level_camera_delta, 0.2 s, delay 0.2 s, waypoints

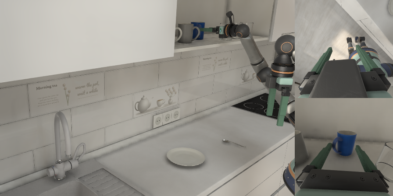R 326 147 1739, -65 6 75, 76 1 65, 80. L 422 349 937, 0 100 0, 1 0 100, 80. Camera 1701, 1 30 95, 100 -3 0

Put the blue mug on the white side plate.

R482502521502500501500 L500500500
